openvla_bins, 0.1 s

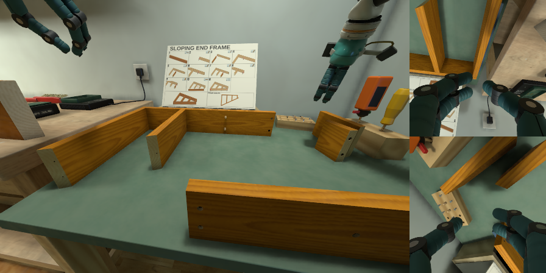R 376 -138 431, 12 69 71, -62 61 -49, 41, tips 0 -30 146, 12 29 147, -12 29 147. L -271 -184 273, -1 53 85, -100 -1 0, 13, tips 0 15 145, 12 -15 147, -12 -14 146. Base. Head 0 25. Camera 235, 0 -91 -42

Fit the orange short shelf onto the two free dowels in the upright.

133 123 125 127 142 144 84 128 128 128 128 128 128 128 128 128 128 128 128 128 128 128 27 128 128 128 128 128 128 128 128 128 128 128 128 128 128
